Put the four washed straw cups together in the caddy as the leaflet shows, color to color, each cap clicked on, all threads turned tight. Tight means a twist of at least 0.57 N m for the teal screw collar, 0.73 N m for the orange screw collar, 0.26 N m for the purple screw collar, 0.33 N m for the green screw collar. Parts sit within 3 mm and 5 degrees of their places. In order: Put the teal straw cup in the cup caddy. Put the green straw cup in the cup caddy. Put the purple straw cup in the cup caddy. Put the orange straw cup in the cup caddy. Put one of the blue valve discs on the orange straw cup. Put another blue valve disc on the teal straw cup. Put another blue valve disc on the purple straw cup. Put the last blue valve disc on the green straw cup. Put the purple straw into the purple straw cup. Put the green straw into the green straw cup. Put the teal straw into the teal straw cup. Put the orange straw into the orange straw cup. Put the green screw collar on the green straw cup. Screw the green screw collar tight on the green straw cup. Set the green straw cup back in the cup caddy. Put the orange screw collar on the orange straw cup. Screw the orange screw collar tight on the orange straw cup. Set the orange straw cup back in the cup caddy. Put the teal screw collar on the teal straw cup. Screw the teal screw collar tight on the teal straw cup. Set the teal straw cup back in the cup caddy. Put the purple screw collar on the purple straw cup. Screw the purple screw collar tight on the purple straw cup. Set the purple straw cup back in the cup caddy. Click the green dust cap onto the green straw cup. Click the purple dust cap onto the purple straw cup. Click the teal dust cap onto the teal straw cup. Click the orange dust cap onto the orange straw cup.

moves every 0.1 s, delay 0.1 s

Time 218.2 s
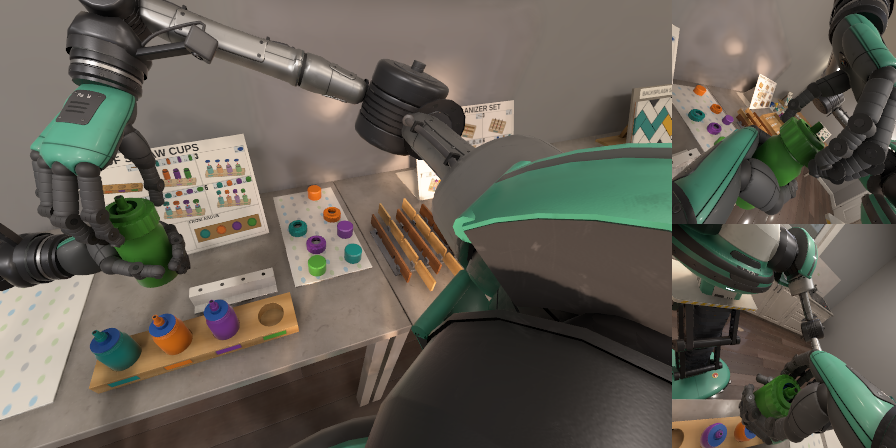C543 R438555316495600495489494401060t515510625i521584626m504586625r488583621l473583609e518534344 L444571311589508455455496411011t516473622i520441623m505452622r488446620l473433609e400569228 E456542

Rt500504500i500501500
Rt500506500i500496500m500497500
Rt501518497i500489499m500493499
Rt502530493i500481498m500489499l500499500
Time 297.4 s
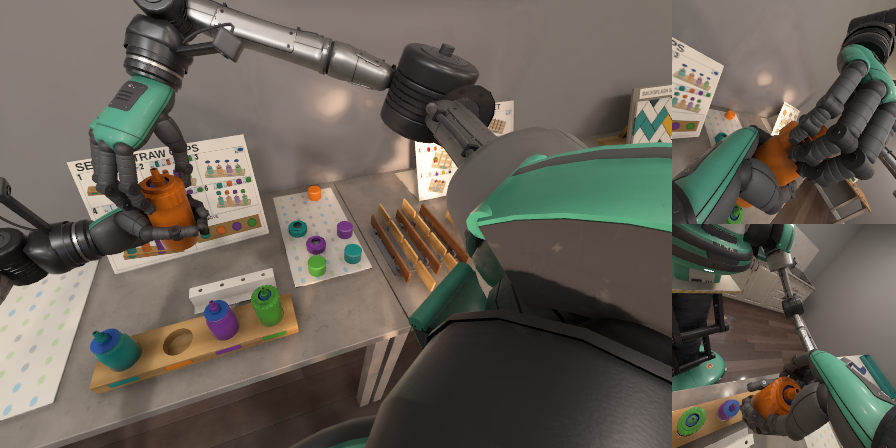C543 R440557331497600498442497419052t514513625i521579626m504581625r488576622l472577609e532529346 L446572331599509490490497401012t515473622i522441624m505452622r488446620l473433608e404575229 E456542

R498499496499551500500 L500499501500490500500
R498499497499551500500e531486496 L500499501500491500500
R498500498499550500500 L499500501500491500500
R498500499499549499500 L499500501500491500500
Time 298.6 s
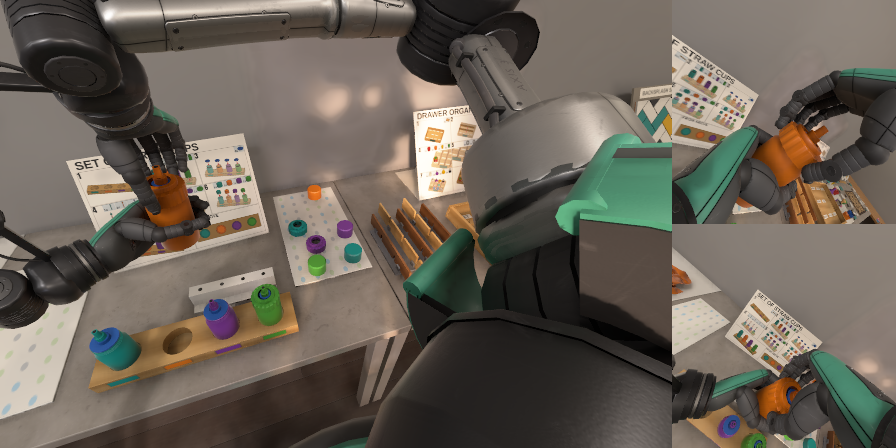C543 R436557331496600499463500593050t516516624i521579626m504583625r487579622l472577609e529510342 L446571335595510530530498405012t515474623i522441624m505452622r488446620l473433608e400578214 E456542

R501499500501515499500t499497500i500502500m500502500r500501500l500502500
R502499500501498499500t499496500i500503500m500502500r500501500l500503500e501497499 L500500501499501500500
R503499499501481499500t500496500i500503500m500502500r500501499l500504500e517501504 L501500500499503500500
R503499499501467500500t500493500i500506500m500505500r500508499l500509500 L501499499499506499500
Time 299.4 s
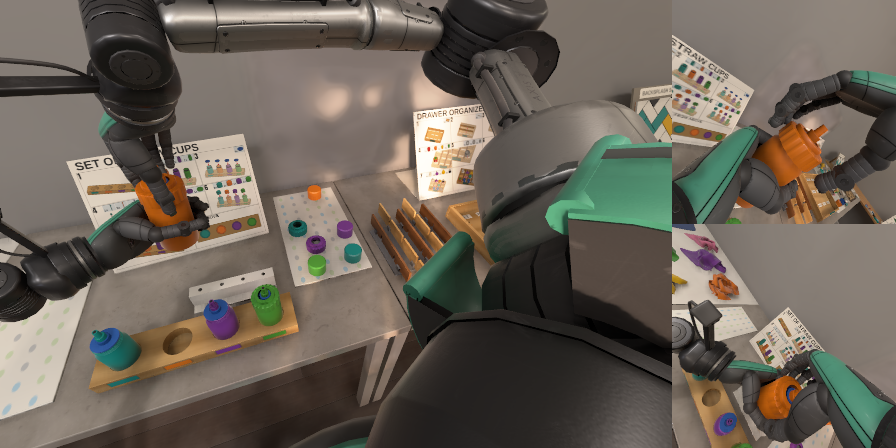C543 R437557330497600500420498560068t515507624i521588626m504591626r487588622l473587609e537514343 L446572334598509519520497402012t516473623i522441624m505452622r488446620l473433608e401579216 E456542

R503500501501450502500 L500500498500509500500
R503499502501451502500 L500500498500509500500
R503499502501452501500e499511502 L500500498500509500500
R502500502501451501500 L500499498500509500500
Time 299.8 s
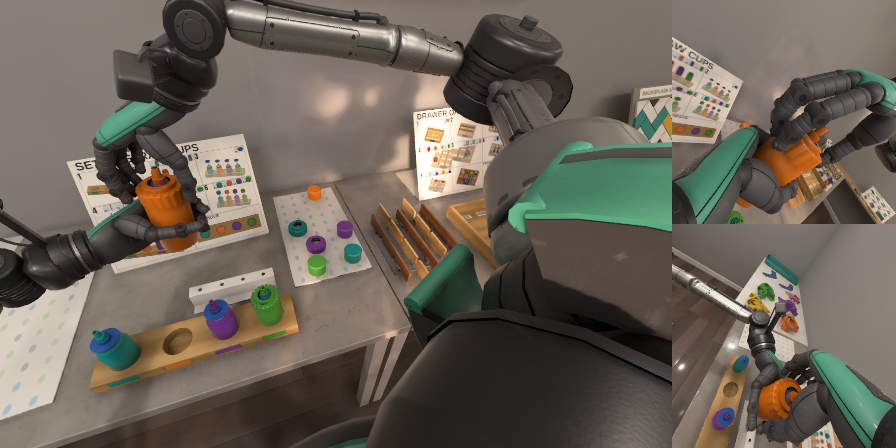C543 R439557330496600499402496481067t515506624i521588626m504588626r487588622l473587609e546524345 L446572333600509504504497400012t516473623i522440624m505452621r488446619l473433608e403578223 E456542

R502500502501450501500 L500499498500509500500
R501500503501449501500 L500499498499509500500
R501500503501448501500e458507501 L499500498499510501500t501474492m500501500
R501500502501448501500 L500500498500510501500
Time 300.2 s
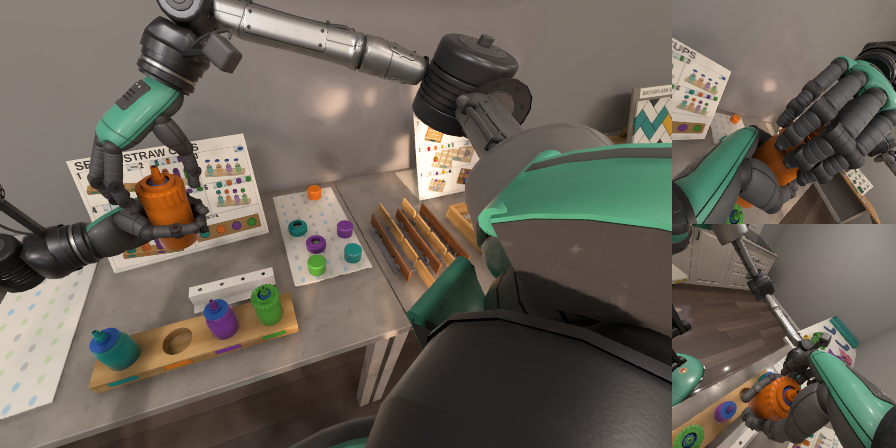C543 R440557331496600498443496418067t515506624i521588626m504588626r487588622l473587609e533528346 L446572331599509489490496401012t516473623i522440624m505452621r488446619l473433608e404575229 E456542

R500500502501449501500 L500499498500509500500
R500501502502451500500t500504500i500498500m500496500r500497500l499496500e449498490 L500500498500509500500
R500500501502457500500t500505500i500492500m500495500r500495500l499495500 L500499498500508500500
R500499501501468500500t500505500i500491500m500495500 L500499498500506500500
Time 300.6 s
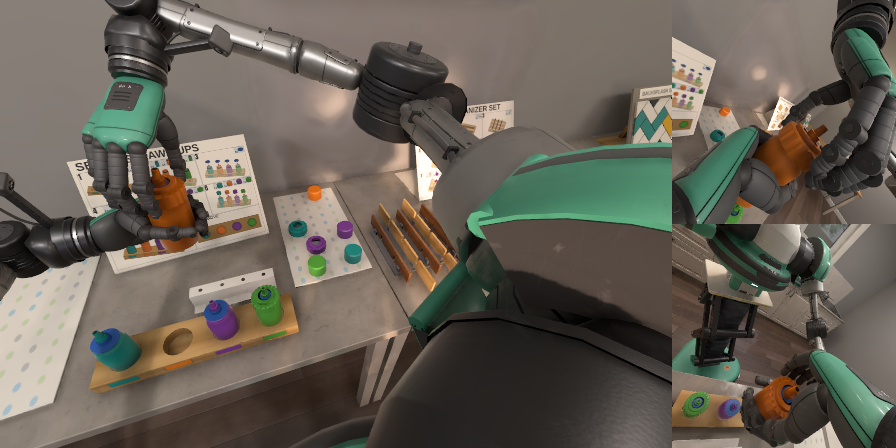C543 R440557332496600497504497400064t515508624i521587626m504586626r487587622l473584609e518529344 L446572330597509478478497403011t516473622i522440624m505452622r488446620l472433608e406573234 E456542

R500500501501483499500t500505500i500497500m500495500r500495500l500498500
Rt500501500i500500499m500499500r500496500
Rt500510499i500495499m500497499r500493500l500496500
Rt501520498i499489499m500495499
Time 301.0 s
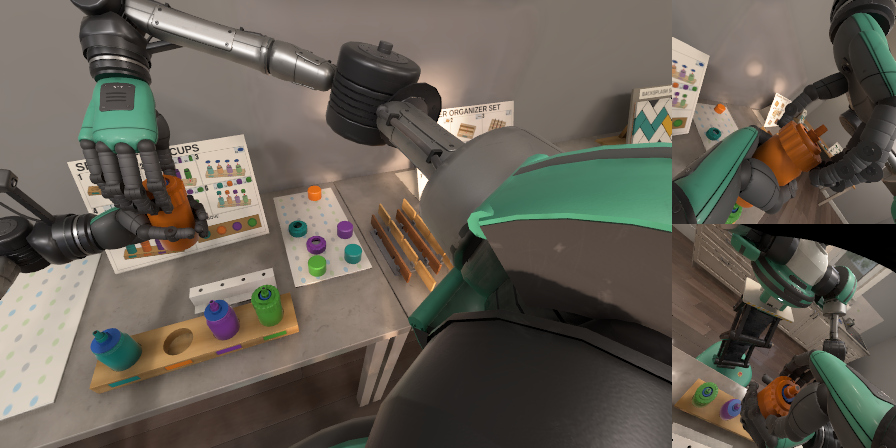C543 R439557332497600497525498403054t515513624i521580625m504582626r487579622l472581609e509529341 L446572330596509474474496403011t516473622i522440624m505452622r488446620l472433608e407572236 E456542

Rt502525496i499487499m500493499
Rt501520497i499489499
R500500499500504500500t501517497m500492499r500497500l500497500
R500500498500517500500t500512498i500491499m501494499 L500499501500497500500
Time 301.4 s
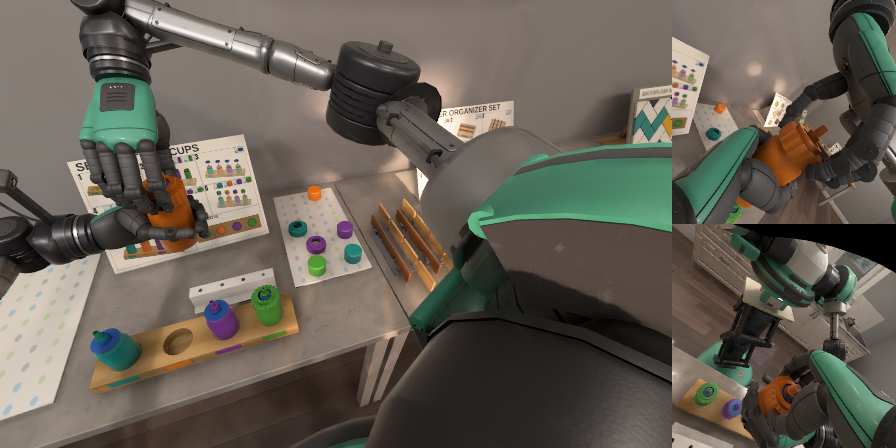C543 R439557333497600497525498403050t515515624i521579625m504582626r487576622l472578609e509528341 L446572330596509474474497403011t515473622i522440624m505452622r488446620l472433608e407572236 E456542

R501500498499530500500t500508499i500493499m501495499 L501499502500494500500i498511497m500502499r501502500
R502499497499541499500t500507499i500495499m500496499 L502499502500492500500
R501499497499548499500t501506500i499497500m500497500e549495510 L501499501500491501500e491505485
R500499497499551499500t502506500i499499500m500498500 L501500501500491501500
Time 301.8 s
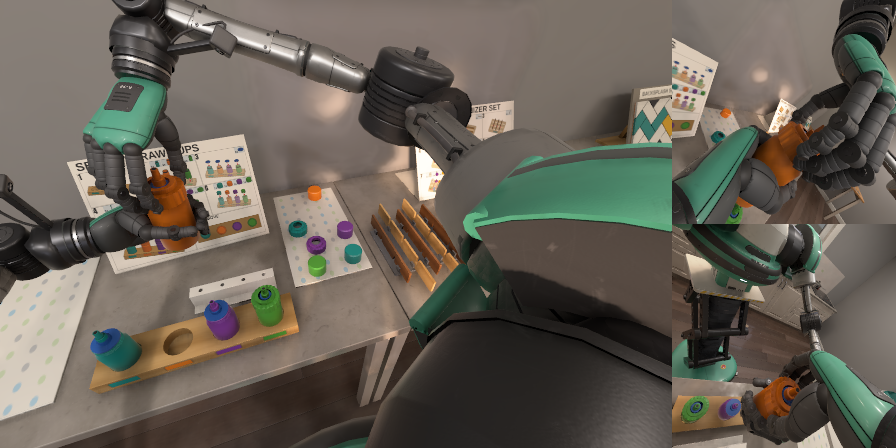C543 R439557331497600498466497406051t513513624i522577625m504580625r487574622l472575609e525529345 L446572331598509485485497401011t515472622i521440624m505452622r488445620l472432608e405574231 E456542

R499499497498552500500t503505500 L501499501500490500500i500510498r500504499
R499499497498552500500e545491499 L500499501500490500500
R499499497499551500500t503505500 L500500501500490500500i500512497
R498499498499550500500t502506500 L500500501500490500500
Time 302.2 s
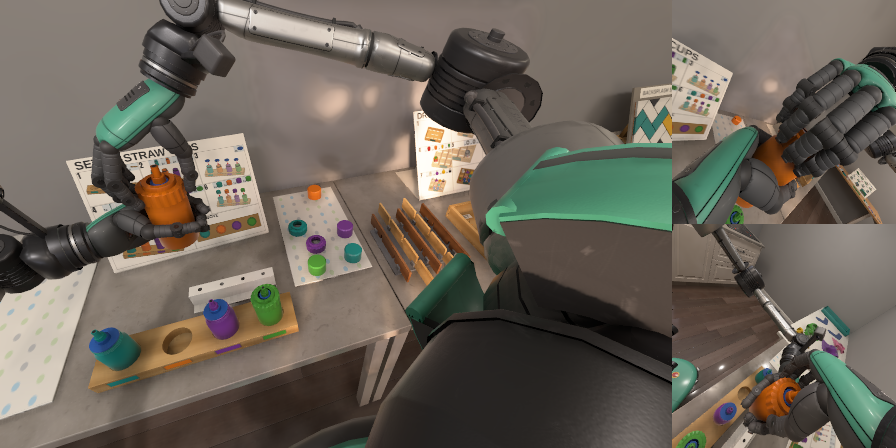C543 R439557330496600498415496448052t515513624i521578625m504581625r487575622l472575609e540526346 L446571332600509497497497400012t515473622i521439625m505452622r488445620l472432608e403576226 E456542

R497499498498550499500 L499500501500490501500
R497500498498549499500 L499500501501491501500
R497500499499549499500t501503500r500498499 L499500501501491500500
R496500500499551499500i500500501e480478497 L498500501500490500500
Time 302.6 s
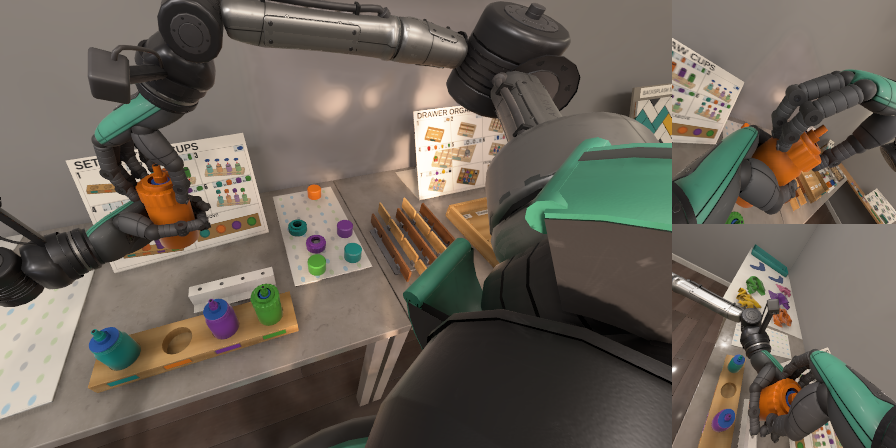C543 R438557329496600499402497519050t516514625i521577625m504581625r487576622l472575609e547520344 L446571333599510510510497401012t515473622i521439625m505452622r488445620l472433608e402577221 E456542

R496499501499552499500t500501500r500498499e469476496 L498499502500489500500
R497499502499552499500r501499500e461478494 L497499502501490500500
R498501502499551499500m500498500r500499500 L497500501501490499500
R498501501499545498500m500499500e459484490 L497500502500491499500
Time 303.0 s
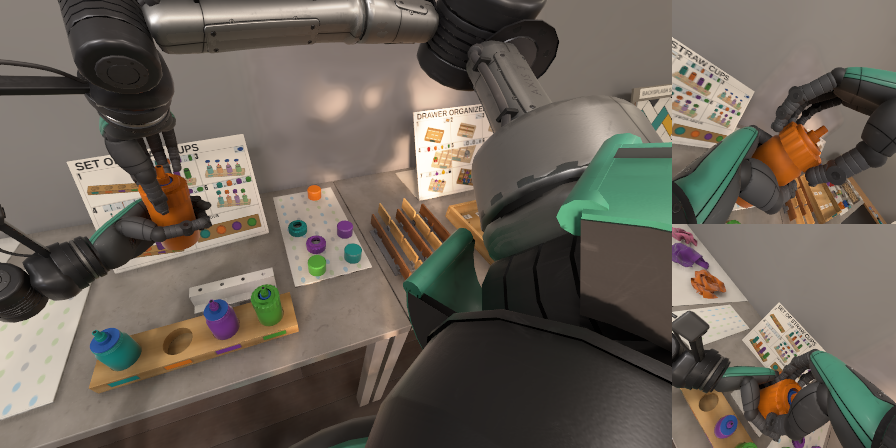C543 R436557331496600500450498587051t516514625i521578626m505582626r488579622l472575609e530510342 L446572335596510526527498404012t515473622i522439624m505452622r488445620l473433608e400578215 E456542

R499500501499536498500t500499500i500501500m499500500r500499500l500501500 L498500502500493500500
R501500500499521498500t500498500m500501500r500500499l500502500 L498500501499496500500
R502501499499505499500t500497500i500502500m500501500r500501500l500503500 Lm500501500
R502500498500489499500t500497500i500503500m500502500r500502500l500503500 L499499501500502499500
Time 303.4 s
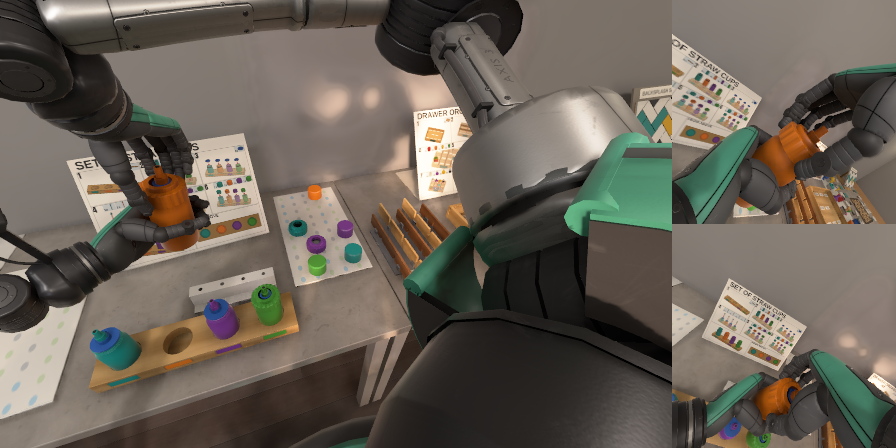C543 R436557331496600500481499598053t516513625i521579626m505584626r487580622l472577609e522507339 L446571335594510533533498406012t515473622i522440624m505452622r488445620l473433608e399577213 E456542

R502500498500475499500t500494500i500508500m500504500r500506500l500507500 L500499501500504500500
R503500498501464500500t500494500i500509499m499506499r500508500l500512500e533509508 L501500500499505500500
R503500498501457501500i500506499r500506500 L501500499499506500500
R503500498501454501500i500502500m499500500 L500500499500506500500
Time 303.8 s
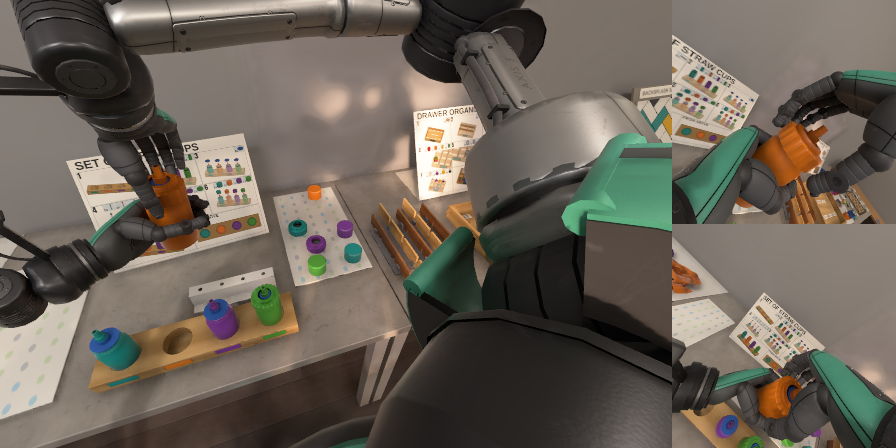C543 R437557330497600500436498577067t516507625i521588625m504590625r487588622l472590609e534511343 L446571335596510526526498404012t515473622i522439624m505451622r488445620l473433608e400578215 E456542

R503500499501453501500t499499500i500499500m500497500l501500500 L500499499500506500500
R503500500501453501500e529518503 L500500499500506500500
R503500501500455501500 L500500499500506500500
R502499501500460501500 L500499499500505500500
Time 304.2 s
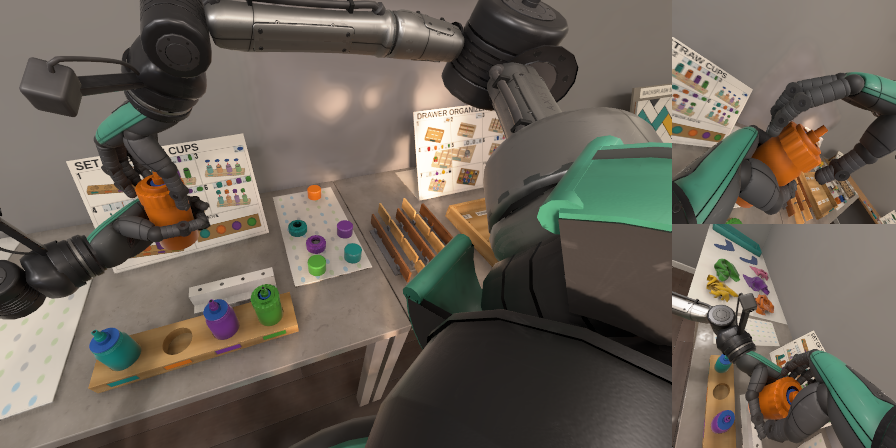C543 R438557330497600500403497526067t515506625i521587626m504587625r487588622l472590609e544518344 L446572334598510518519498402012t515473622i522439624m505451622r488445620l473433608e401579217 E456542

R502499501500468501500 L500499499500504500500
R501499500500482501500
L500499499500501500500
hold
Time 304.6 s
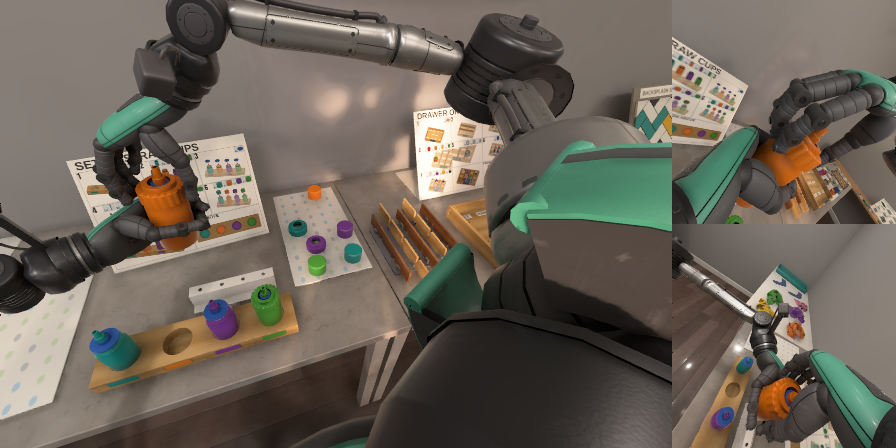C543 R438557330496600499401496487067t515506625i521587625m504587625r487588622l473590609e547523345 L446571334599509513514498401012t515473622i522439624m505451622r488445620l473433608e402579219 E456542

hold
hold
hold
R502497504501500500500
R504493506t500501500i500498500m500497500r500498500l500498500
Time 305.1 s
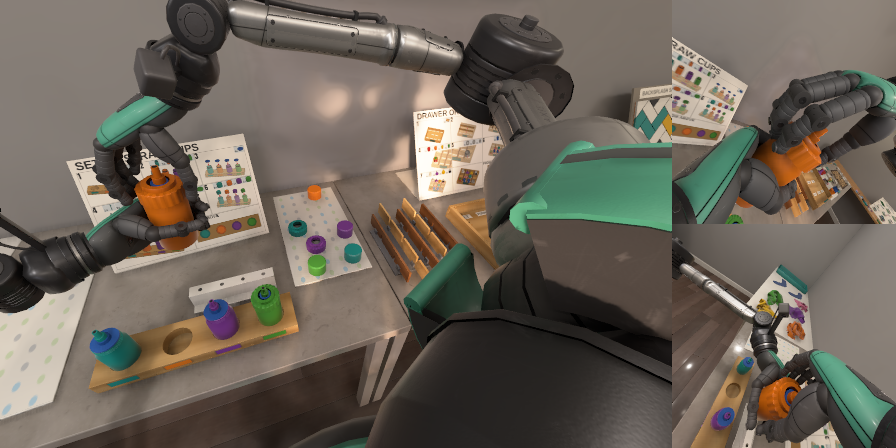C543 R438557330496600499401496488067t515506625i521587625m504587625r487588622l473590609e547523345 L446571334599509513513498401012t515473622i522439624m505451622r488445620l473433608e402579219 E456542

R503494504501500501500t500504500i500495500m500495500r500496500l500496500
Rm500495500r500496500l500496500
R500500499500500500500t500504500i500495500m500501500r500495500l500496500
Rt500503500i500501500m500501500r500495500l500495500 L500500500
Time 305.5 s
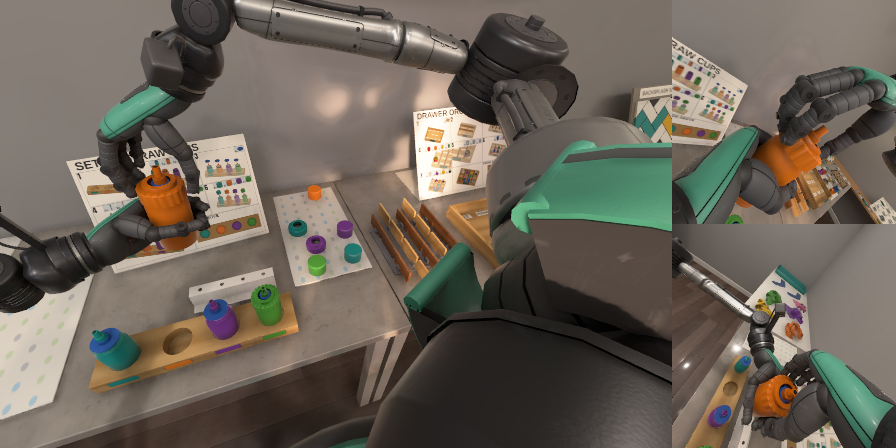C543 R439555332495600500401495488060t515509625i521584626m504584625r487584622l473585609e548523345 L446571334599510513513498401012t515473622i522439624m505451622r488446620l473433608e402578219 E456542

Rt500504500r500495500
Rr500495500l500496500
Rt500504500r500495500l500496500
Rt500504500r500494500l500496500
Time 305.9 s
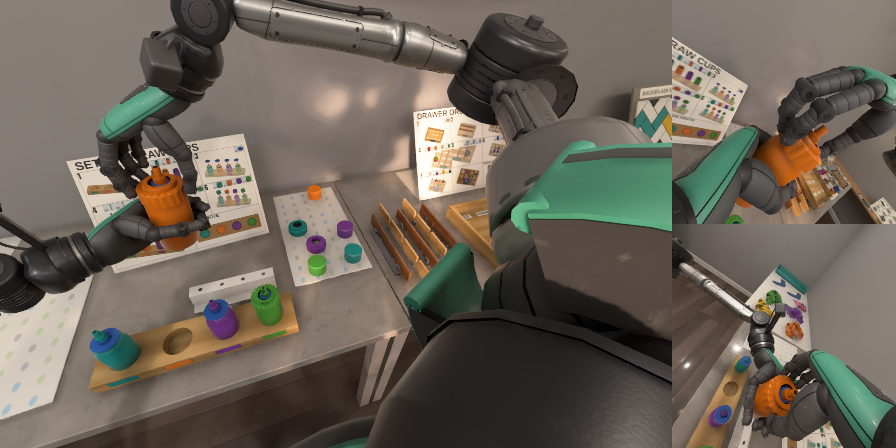C543 R439555331495600500401495488058t515513625i521585626m504585625r487579622l473580609e548523345 L446572334599509513514498401012t515473622i522439624m505451622r488446620l473433608e402579219 E456542

Rt500504500r500494499l500496500
Rt500499500r500503499l499500500
Rt501513498i500493500m500496500r501505499l500506500
Rt502526494i499486499m500492499l500506500
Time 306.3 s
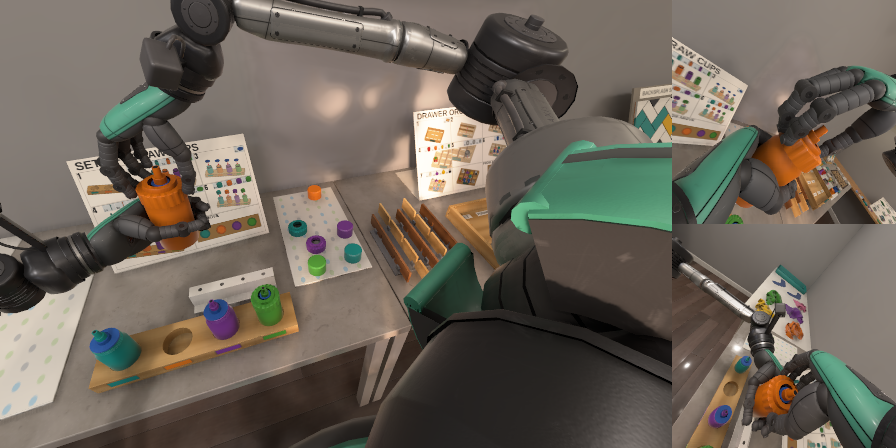C543 R439555331495600500401495488056t515514625i521585626m504585625r487577621l472576609e548523345 L446571334599509513513498401012t515473622i522439624m505451622r488445620l473433608e402579219 E456542

Rt503535490i499481498m500489498r500501500
R500499500500501500500r500496500
R500499500500506500500t502533490i499479497m501486498l500498500
R500499500500512500500t502533490i499478497r500496500e502492498
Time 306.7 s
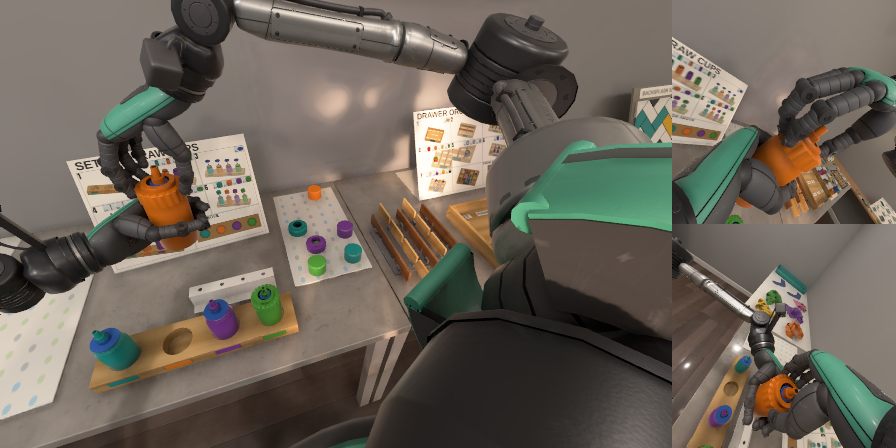C543 R439555331495600500401495489050t516519624i521583626m503585625r488578621l472582609e548523345 L446571334599509513513498401012t515473622i522439624m505451622r488445620l473433608e402579219 E456542

R500499500499514500500r500496500
R500499500499514500500m500486497
R500499501500513500500t506534489i498480497
R500499501500513499500
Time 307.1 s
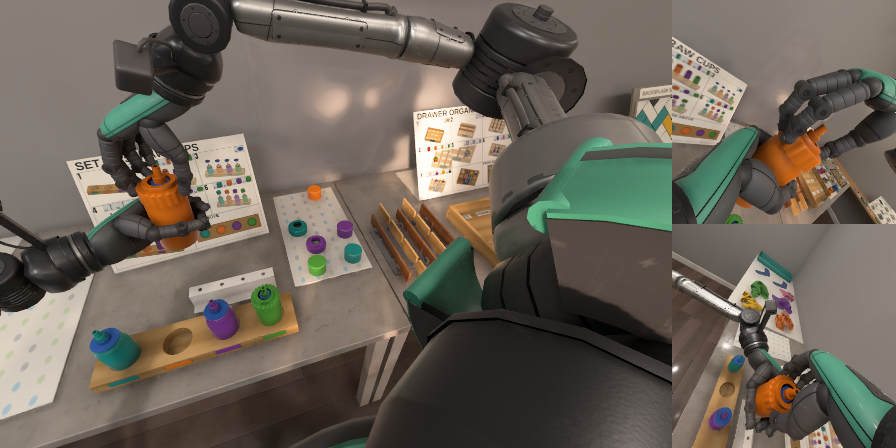C543 R439555331495600500401495509050t512518624i522582626m504584626r487577622l472580609e549520344 L446571334599509512512497401012t516472622i522439624m505451622r488446620l473433608e402578220 E456542

R500500501500514499500
R500499501500515500500t509535489r501495499
R500499501500511500500
hold
